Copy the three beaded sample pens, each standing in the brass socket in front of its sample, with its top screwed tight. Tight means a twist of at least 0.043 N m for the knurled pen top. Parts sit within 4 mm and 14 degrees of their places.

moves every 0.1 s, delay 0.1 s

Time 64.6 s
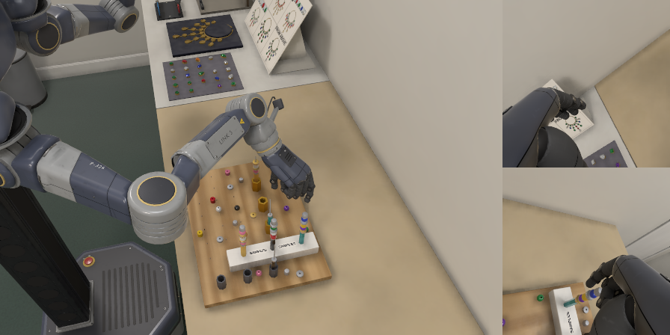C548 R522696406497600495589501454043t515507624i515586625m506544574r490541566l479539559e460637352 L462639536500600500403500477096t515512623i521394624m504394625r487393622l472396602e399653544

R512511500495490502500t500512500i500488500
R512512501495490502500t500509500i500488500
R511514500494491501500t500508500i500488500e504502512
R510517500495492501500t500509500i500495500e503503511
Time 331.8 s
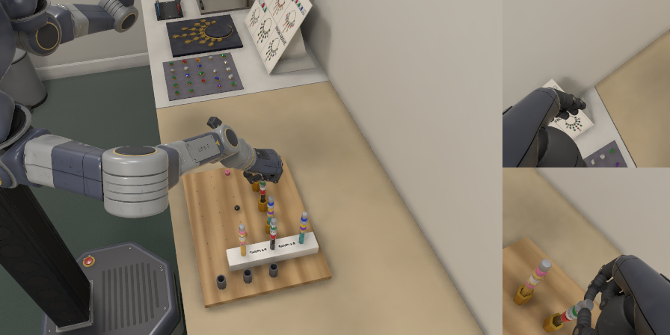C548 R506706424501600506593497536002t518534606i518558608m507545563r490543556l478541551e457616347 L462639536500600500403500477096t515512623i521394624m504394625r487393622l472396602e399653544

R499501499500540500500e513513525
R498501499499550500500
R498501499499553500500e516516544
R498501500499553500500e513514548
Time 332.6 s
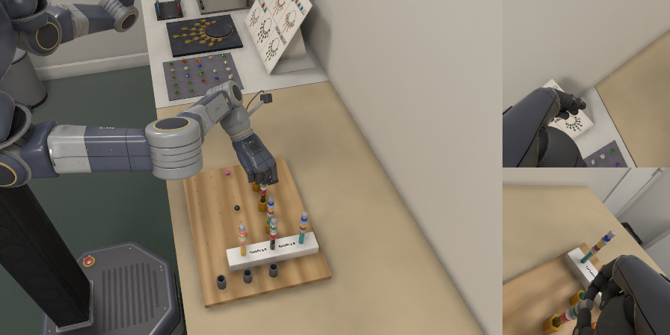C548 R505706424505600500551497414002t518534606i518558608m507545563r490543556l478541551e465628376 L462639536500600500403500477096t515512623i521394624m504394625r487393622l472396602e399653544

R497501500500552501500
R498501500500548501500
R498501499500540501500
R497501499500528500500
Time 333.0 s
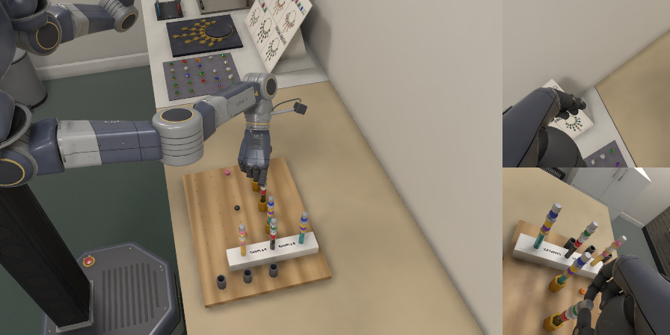C548 R505706424503600497479498402002t518534606i518558608m507545563r490543556l478541551e464636392 L462639536500600500403500477096t515512623i521394624m504394625r487393622l472396602e399653544

R497501498500514500500
hold
hold
hold
Rt500502499i500497499
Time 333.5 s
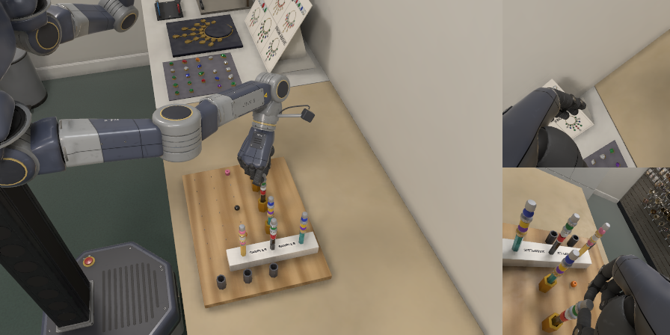C548 R505706424503600496461497408002t518534606i518558608m507545563r490543556l478541551e462639398 L461639536500600500403500477096t515512623i521394624m504394625r487393622l472396602e399653544

R499501499500497500500t500501500i500499500
R499501499500486500500t500498500i500501500e502494493
R499501498500474500500t500497501i500503500
R499500497500461500500t500496500i500504499
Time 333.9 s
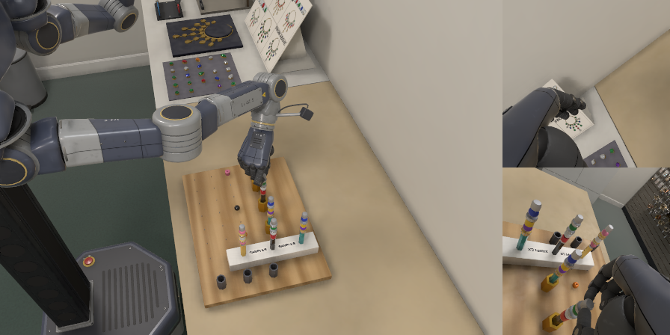C548 R505706424503600496476497403004t518533606i518559608m507545563r490543556l478541551e463637393 L462639536500600500403500477096t515512623i521394624m504394625r487393622l472396602e399653544

R499499497500452500500t500495501i499506499m500499502r500499502l500500502e505481466
R499499497500449500500t499497500i499505500m500499506
R499499498500449500500t499499500r500498506l501498505e500480461
R500499499501449500500m500500506r500499504l500499503e498481461
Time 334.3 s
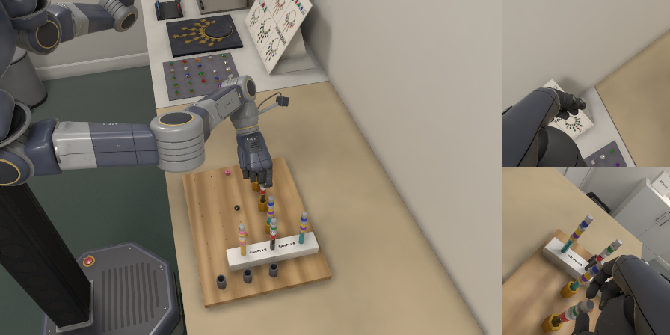C548 R505706424505600499538497407011t518528607i518564607m507544565r490542558l478541553e465631381 L462639536500600500403500477096t515512623i521394624m504394625r487393622l472396602e398653544

R500499498501448500500m499500505l501497504e494480456
R500499499501448500500m499500505r500500502l501499503
R499500499500449500500r500500502e488487456
R500498499500449500500r500500502e485485458
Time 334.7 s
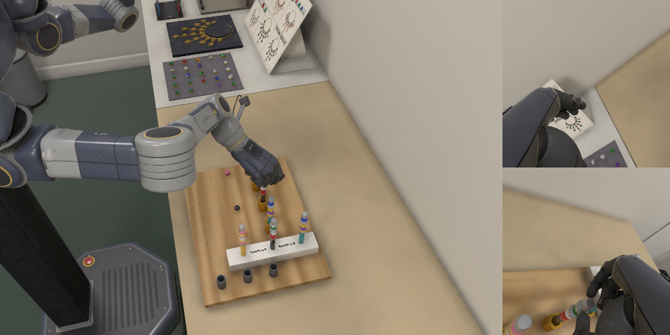C548 R505706424504600503596497473011t517528607i517566608m506543573r490541563l479538558e462621358 L462639536500600500403500477096t515512623i521394624m504394625r487393622l472396602e399653544

R500499500501450500500i500499500r500500502l500500501e485489465
R501499500502461499500r500500502l500500501
R501498500501472499500e493490489
R500499500501477500500
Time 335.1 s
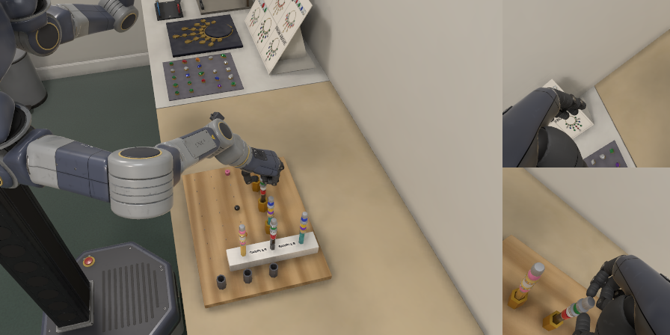C548 R505706424501600505592497538011t517528606i517565608m506543574r490541565l479539559e457615347 L462639536500600500403500477096t515512623i521394624m504394625r487393622l472396602e399653544

R500499500501478501500
R501499500500479500500
R501498500500481499500e498511491
R500500500500482500500
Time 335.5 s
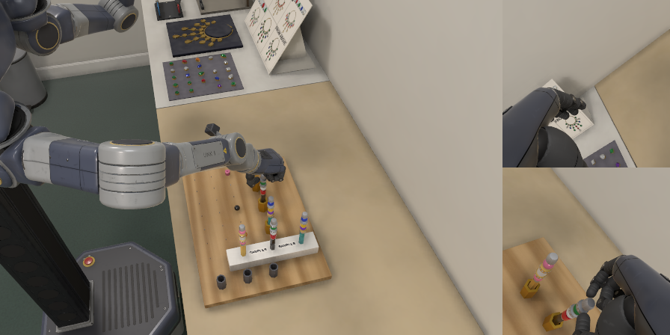C548 R506706424499600505577497564011t517528606i517565608m506543574r490541565l479539559e456611347 L462639536500600500403500477096t515512623i521394624m504394625r487393622l472396602e399653544

R499500500501482500500e495545476
R498499500501481500500e495550481
R498499499500481500500e495546488 Le500499500
R499499500500476499500e496549497
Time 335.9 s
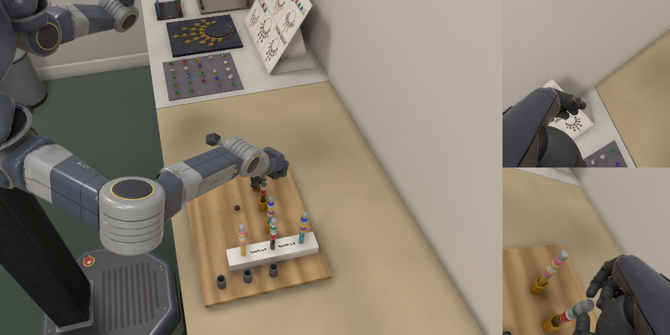C548 R506706425498600505557497582011t517528606i517565608m506543574r490541565l479539559e454628338 L462639536500600500403500477096t515512623i521394624m504394625r487393622l472396602e399653544

R500499501500467499500e499556510
R499500501500460500500e505549525
R498501500499454500500
R498500501499450499500
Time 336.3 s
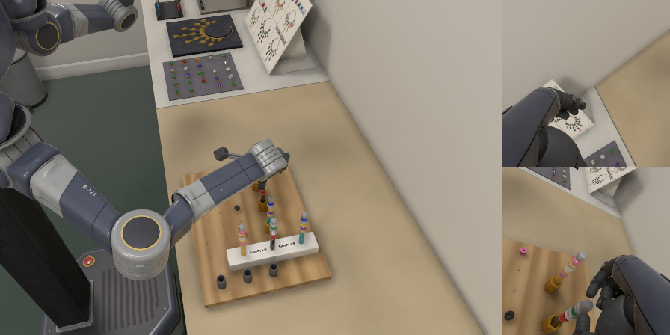C548 R506705425496600504513496599011t517528606i517565608m506543574r490541565l479539559e453649342 L462639536500600500403500477096t515512623i521394624m504394625r487393622l472396602e398653544

R498499502500450499500
R498498501500452500500
R497498501499458500500
R498497500499465499500
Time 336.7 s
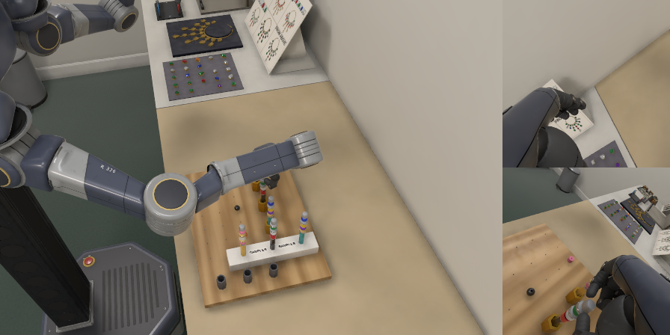C548 R505706425494600501436495576011t517528606i517565608m506543574r490541565l479539559e463647372 L462639536500600500403500477096t515512623i521394624m504394625r487393622l472396602e399653544

R498497499499478499500
hold
R499498498
hold
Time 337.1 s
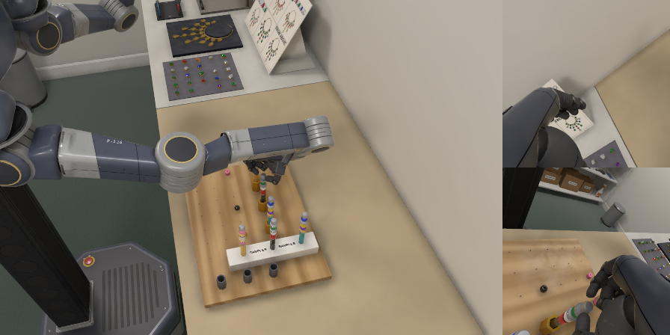C548 R505706426494600500418495557011t517528606i517565608m506543574r490541565l479539559e464645383 L462639536500600500403500477096t515512623i521394624m504394625r487393622l472396602e398653544

Rt500502500i500497500
Rt500505500i500495500
Ri501495500
Ri501495500
